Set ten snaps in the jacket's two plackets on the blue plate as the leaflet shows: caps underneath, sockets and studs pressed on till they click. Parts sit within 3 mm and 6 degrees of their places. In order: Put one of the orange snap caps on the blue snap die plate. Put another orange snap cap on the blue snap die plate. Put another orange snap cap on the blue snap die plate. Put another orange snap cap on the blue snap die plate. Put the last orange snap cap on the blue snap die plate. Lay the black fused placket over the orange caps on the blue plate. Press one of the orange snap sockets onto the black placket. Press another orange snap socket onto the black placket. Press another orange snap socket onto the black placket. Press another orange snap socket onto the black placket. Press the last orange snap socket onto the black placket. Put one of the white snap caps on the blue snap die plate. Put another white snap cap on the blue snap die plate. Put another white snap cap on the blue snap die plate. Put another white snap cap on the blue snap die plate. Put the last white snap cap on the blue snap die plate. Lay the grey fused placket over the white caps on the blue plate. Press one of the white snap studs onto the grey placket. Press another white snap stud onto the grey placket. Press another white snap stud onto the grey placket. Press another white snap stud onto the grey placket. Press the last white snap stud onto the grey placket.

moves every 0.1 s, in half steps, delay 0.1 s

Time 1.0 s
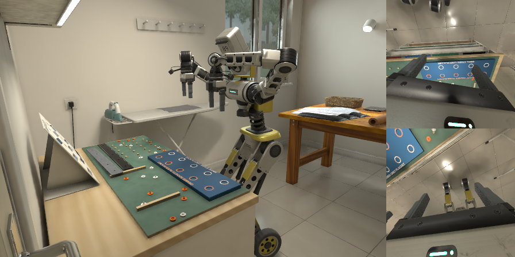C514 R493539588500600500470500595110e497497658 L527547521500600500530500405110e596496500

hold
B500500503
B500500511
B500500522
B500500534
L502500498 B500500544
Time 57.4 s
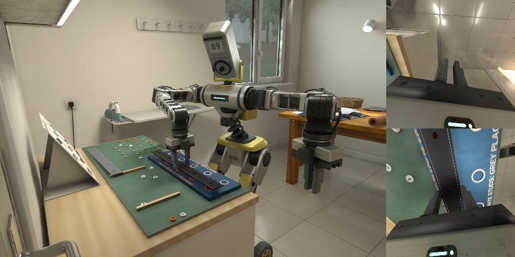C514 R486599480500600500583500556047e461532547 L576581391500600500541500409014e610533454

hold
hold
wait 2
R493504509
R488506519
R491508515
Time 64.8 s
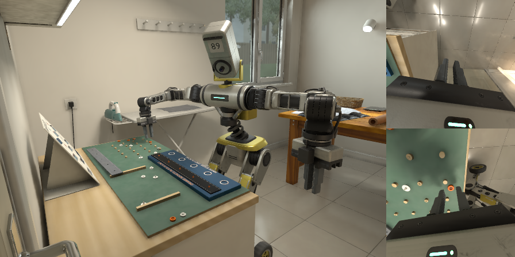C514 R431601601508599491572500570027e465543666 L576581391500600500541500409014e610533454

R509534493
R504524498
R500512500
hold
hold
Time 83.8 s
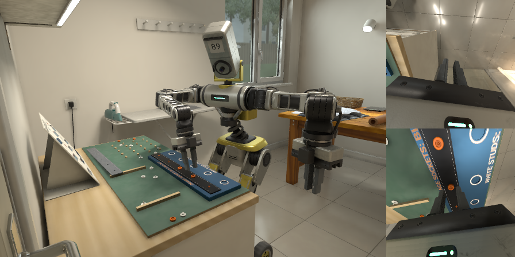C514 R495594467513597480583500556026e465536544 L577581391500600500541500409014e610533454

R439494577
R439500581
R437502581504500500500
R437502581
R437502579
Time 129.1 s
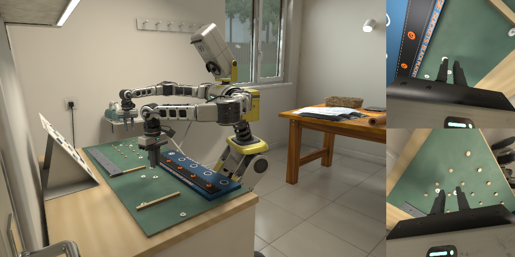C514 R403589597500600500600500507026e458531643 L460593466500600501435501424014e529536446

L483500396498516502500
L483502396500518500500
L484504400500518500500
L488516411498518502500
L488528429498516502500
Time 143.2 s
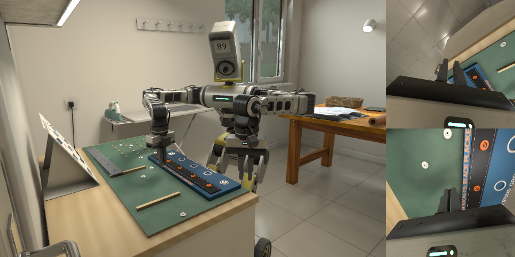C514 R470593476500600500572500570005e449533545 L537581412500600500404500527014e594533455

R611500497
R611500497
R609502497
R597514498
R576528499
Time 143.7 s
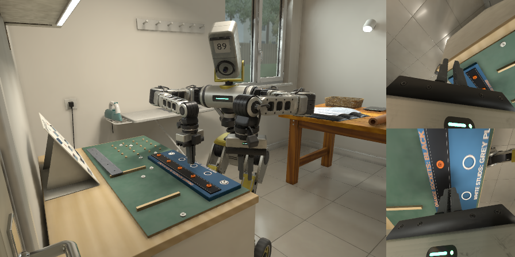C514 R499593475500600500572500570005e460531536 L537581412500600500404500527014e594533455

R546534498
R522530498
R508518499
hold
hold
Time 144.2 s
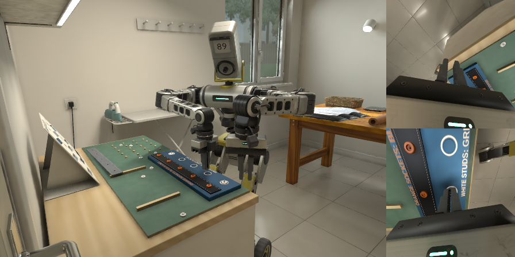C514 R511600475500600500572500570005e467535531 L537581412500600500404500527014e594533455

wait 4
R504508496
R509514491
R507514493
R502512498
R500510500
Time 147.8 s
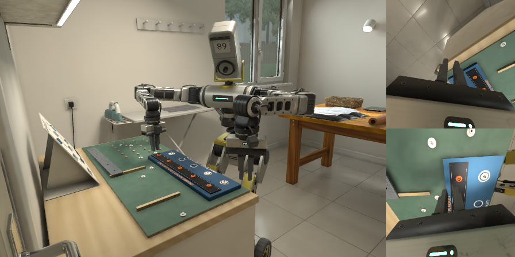C514 R451593520500600500572500570014e429531589 L537581412500600500404500527014e594533455

R418510561
R429522554
R449530538
R472532522
R489526509
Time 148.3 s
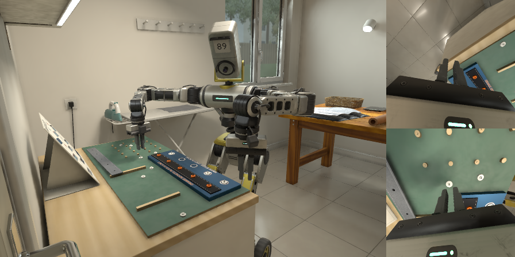C514 R431597535501600500572500570014e429535607 L537581412500600500404500527014e594533455

hold
hold
hold
hold
hold
R505518492
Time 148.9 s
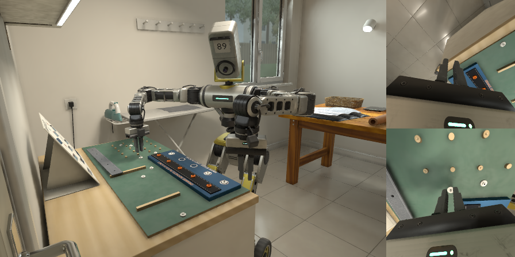C514 R430600536500600500572500570014e429536608 L537581412500600500404500527014e594533455

R507534489e498504480
R505536490e497504484
R500524496e499504492
R500514500
hold
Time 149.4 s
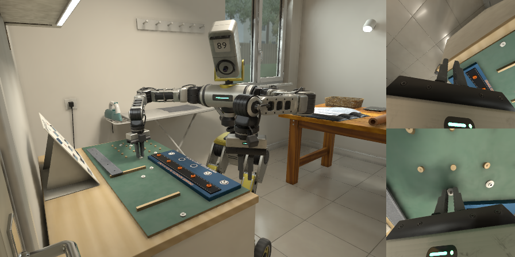C514 R431607534500600500572500570014e429537605 L537581412500600500404500527014e594533455

hold
R500498500500500500486
hold
hold
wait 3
R500478500
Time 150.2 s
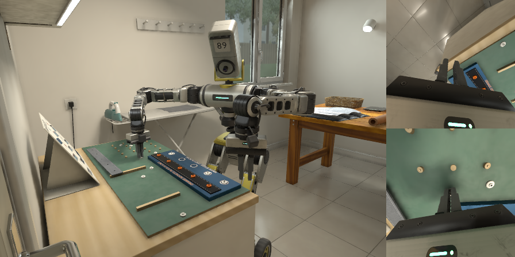C514 R431607534500600500572500570004e429537605 L537581412500600500404500527014e595533455

R504454498
R527436486
R553436470
R574456454
R589482447e500482430
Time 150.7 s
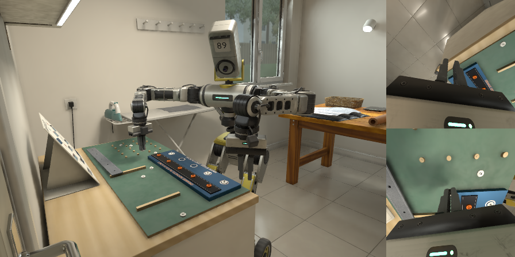C514 R436595531500600500572500570004e429533603 L537581412500600500404500527014e595533455

R595498444e503486422 L500500500
R595500444e509488414
R595500444
R595500444
R595498442
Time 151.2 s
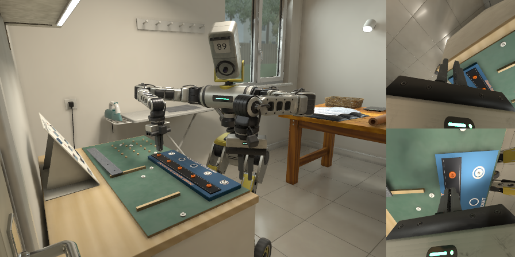C514 R461593517500600500572500570004e430530581 L537581412500600500404500527014e594533455

R595500444
R595502444
R591504446
R581514451
R566526459
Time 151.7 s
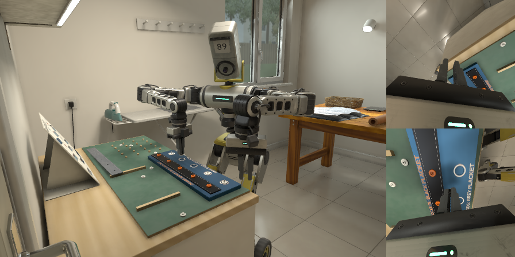C514 R487593502500600501572500570004e441530556 L537581412500600500404500527014e594533455

R540534475
R519530490
R506518497
hold
hold
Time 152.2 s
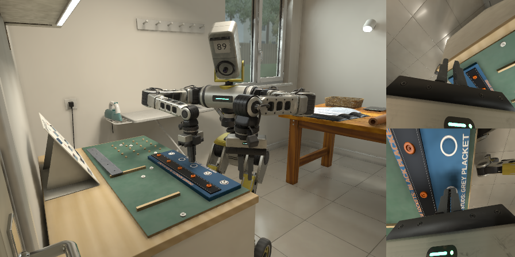C514 R497600496500600500572500570004e447534547 L537581412500600500404500527014e594533455

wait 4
R504506496e507498493
R509512491e511502487
R509514493e509502491
R502514498e502506496 Le502494502
R500510500
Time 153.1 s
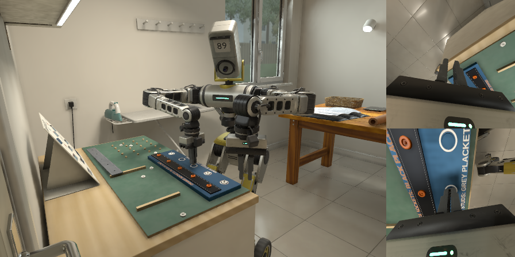C514 R498602494500600500572500570004e449534545 L537581412500600500404500527014e595533455

R500508500
hold
hold
hold
R500500500500500500510
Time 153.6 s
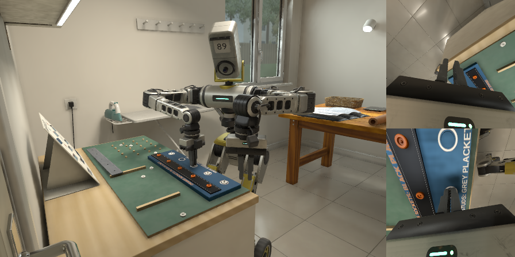C514 R498604494500600500572500570004e449535545 L537581412500600500404500527014e595532455

hold
hold
hold
R500488500
R500466500500498500500
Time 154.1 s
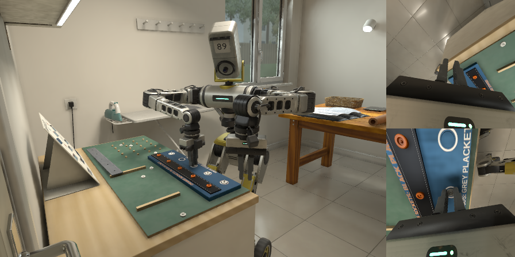C514 R498604494500600500572500570014e449535545 L537581412500600500404500527014e595532455

R487450513500494500500
R463450537500492500500
R441464557500490500500
R430484568500490500500
R426496572500490500500
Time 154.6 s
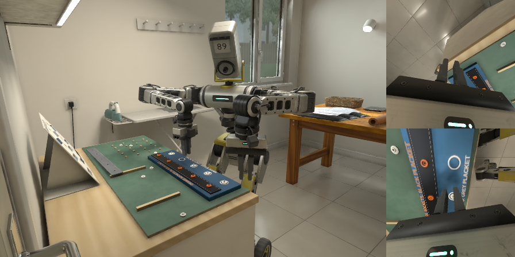C514 R489593503500600499567500574014e442530554 L537581412500600500404500527014e595532455

R425500574502490500500
R425500574502488500500
R424500572502488500500e471500600
R424500572500490500500e479498607
R425502574500490500500
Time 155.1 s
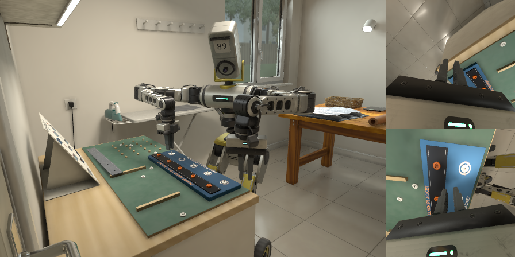C514 R468593523500600500559500581014e431530580 L537581412500600500404500527014e595532455

R425502574502490500500
R425500574502490500500
R425500574502490502500
R425500574500488502500
R426500572500488500500
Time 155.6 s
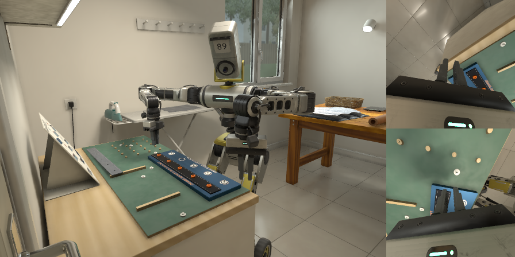C514 R448593542500600500551500586014e430533610 L537581412500600500404500527014e595532455

R426500572502490500500
R426500572502490500500
R425500574500488500500
R423500574500488502500
R423500574502490502500
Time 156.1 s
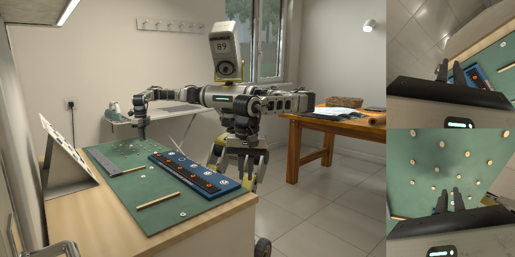C514 R428593562501600499542500591014e437537632 L537581412500600500404500527014e595532455

R426500572502490500500
R426502572500488500500
R432510566500488500500
R441522557502490502500
R458532541502490502500
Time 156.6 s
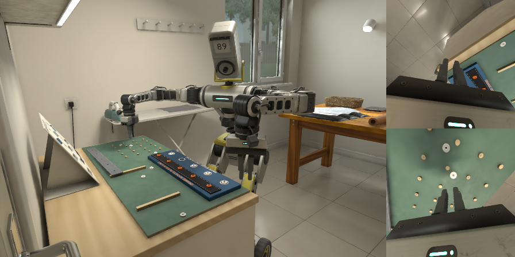C514 R408595581501600500532500595014e444539643 L537581412500600500404500527014e595532455

R478532522500492500500
R491524509500496500500
hold
hold
hold
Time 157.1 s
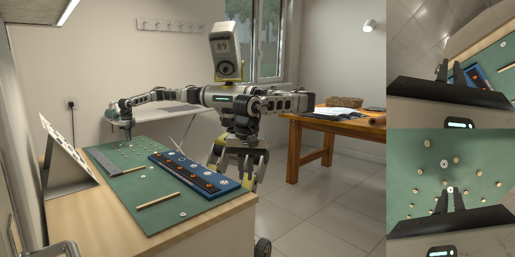C514 R404600585500600500528500596014e445540644 L537581412500600500404500527014e595532455

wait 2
R504518496
R510534495
R508534497500498500500
R502524498
R500514500
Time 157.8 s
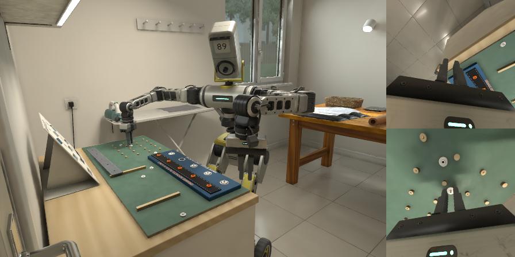C514 R405606585500600500528500596014e445540644 L537581412500600500404500527014e595532455

hold
hold
R500500500500500500486
hold
hold
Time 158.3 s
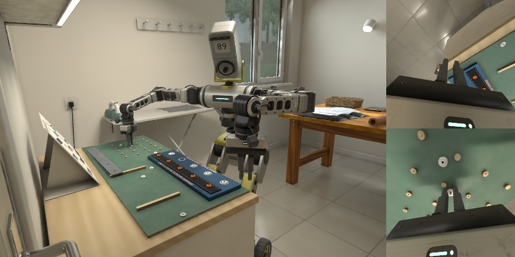C514 R405607585500600500527500596005e445540643 L537581412500600500404500527014e595532455

hold
hold
hold
R500476498
R504452494
R524436478
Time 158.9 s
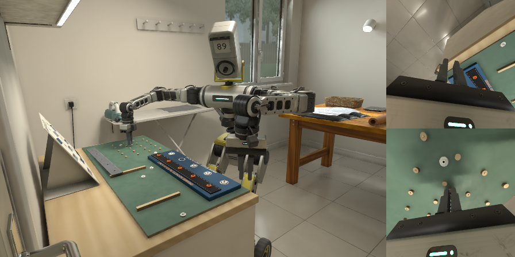C514 R405604584500600500527500596004e445540644 L537581412500600500404500527014e595532455

R546436458
R563456439
R576484428
R583498423
R583500421
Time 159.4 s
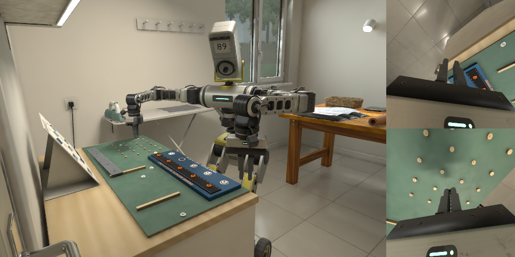C514 R421593570500600500527500596004e442539640 L537581412500600500404500527014e595532455

R583500421
R583500423
R583500425e466488423 Le500502500
R583500423
R583500423
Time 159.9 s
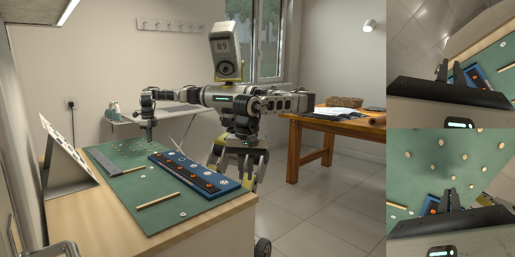C514 R443593549500600500527500596004e433537623 L537581412500600500404500527014e594532455

R585502425
R585500425
R585500425e496492385
R585500425e506490382
R583502427e516490385
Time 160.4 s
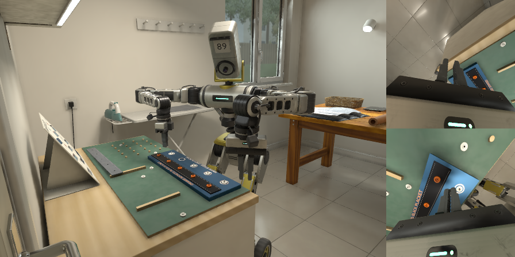C514 R466593529500600501527500596004e428535594 L537581412500600500404500527014e595532455

R572514436e520500401
R559528447e521516421
R537534467e516522449
R517532485e510516475
R504518496
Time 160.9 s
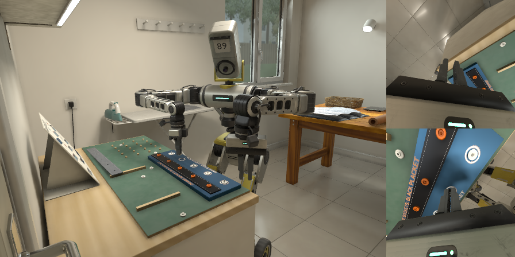C514 R482599515500600501527499596004e433537569 L537581412500600500404500527014e595532455

hold
hold
R500500500
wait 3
R506506497
R512512495
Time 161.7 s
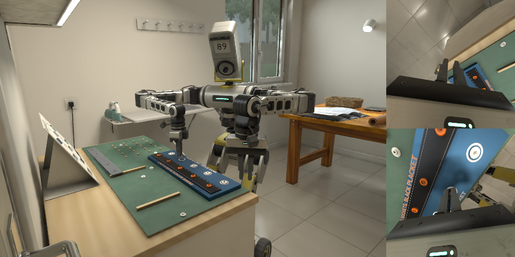C514 R482600515500600500527500596004e434538569 L537581412500600500404500527014e595532455

R510514497
R504514498
R500512500
R500508500
R500504500
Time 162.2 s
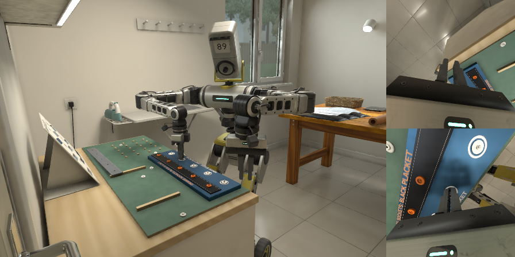C514 R484604515500600500527500596004e435540567 L537581412500600500404500527014e595532455

hold
hold
R500502500500500500510
hold
hold
hold
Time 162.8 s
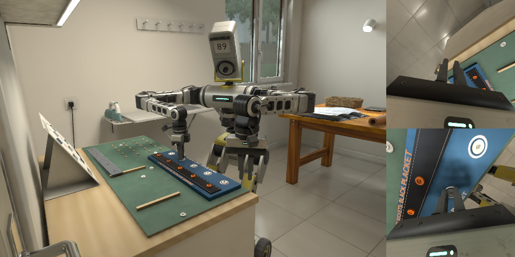C514 R484604515500600500527500596014e435540567 L537581412500600500404500527014e595532455

R500488500500502500500
R500466500500504500500
R480450502500508500500
R447450508500514500500
R417462509500518500500
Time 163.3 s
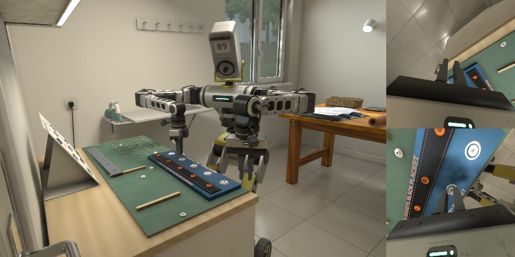C514 R481597515500600500531500595014e434537568 L537581412500600500404500527014e595532455

R401482512500518500500
R396496513500518500540
R395502513500518500540
R395500513500518500531
R395500513500518502500
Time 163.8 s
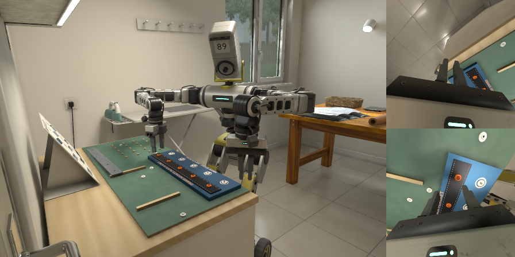C514 R454593518501600500547500588056e429536585 L537581412500600500404500527014e595532455

R393500513500518502500e497496536
R393500513502518500500e498496524
R395500513500518500500e500498518
R395502513500518502500 Le498500500
R395498513500518502500
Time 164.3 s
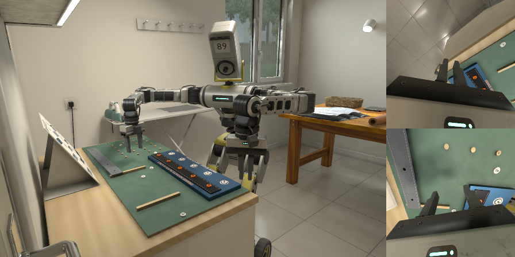C514 R425594522501600500561500579060e428535593 L537582412500600500404500527014e595532455

R395496513500518502500
R395502513500518502500
R395502511500518500500
R403508512500518500500
R417520509500518502500
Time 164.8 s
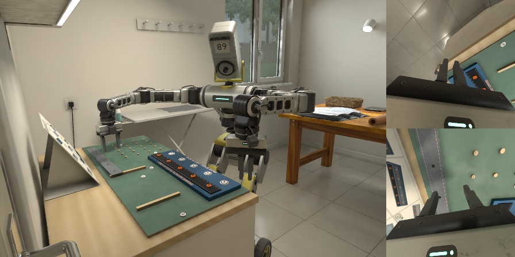C514 R396593525501600500574499567060e429536590 L537581412500600500404500527014e595532455

R439530505500516502500
R466532501500512502500
R486526499500508502500
hold
hold
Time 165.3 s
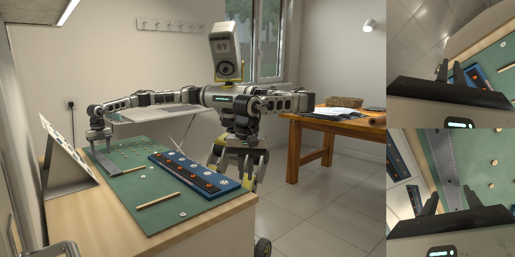C514 R385600526500600500581500558060e430539583 L537581412500600500404500527014e595532455

hold
R500500500
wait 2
R495518508498500498500
R491534515496502498500
R493536513
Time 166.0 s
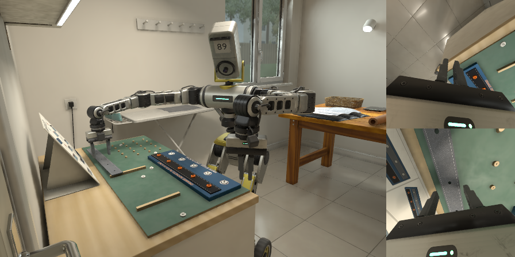C514 R385602527501600499581500558060e430540583 L537581412500600500404500527014e595532455

R500524504
R500512498
hold
R500502500
hold
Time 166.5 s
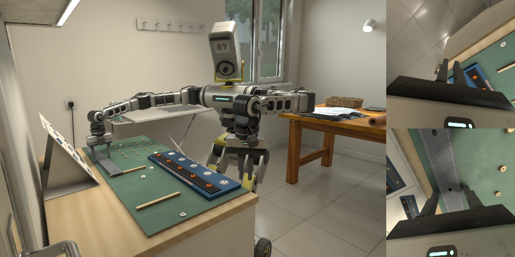C514 R384607528501600498582500558060e429543584 L537581412500600500404500527014e595532455

R500500500500500500460
R500500500500500500460
R500500500500500500460
R500500500500500500490
R500500500500500500490
R500500500500500500490
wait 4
R500476500
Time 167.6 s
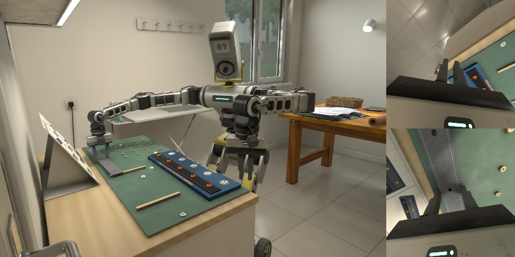C514 R384607528501600498582500558047e429543584 L537581412500600500404500527014e595532455

R504450498
R525432488
R552430474
R577450462
R592478456
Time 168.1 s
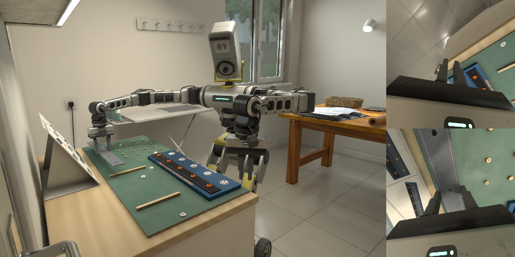C514 R389594525501600498582501558047e429537587 L537581412500600500404500527014e595532455

R598496452
R601500450
R603500451
R600502452e505494468
R600502452502502500500e508492458
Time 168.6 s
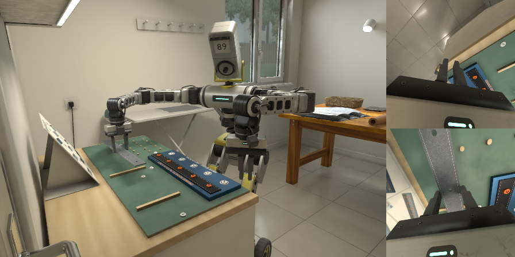C514 R416591513501600498582501558047e429536585 L537581412500600500404500527014e594532455

R600500452e510496453
R601500450e515494447
R600500452e517496447
R600498452
R601498450
